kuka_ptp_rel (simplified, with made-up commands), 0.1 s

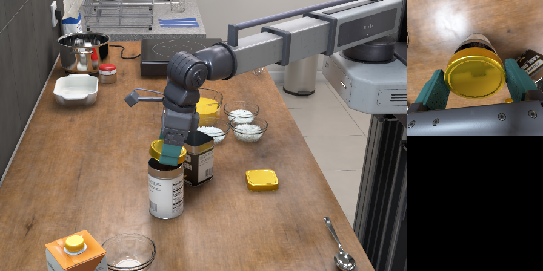R joints -38 145 145 -8 -80 39, 636 421 160, 22 0 -98, 0 -100 0, 83. Torso joints 768. Camera 665 1523 738, -9 -89 -44, -100 9 2

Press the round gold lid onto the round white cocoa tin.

GRIP(72.9)
SET_torso({t1 -3.4})
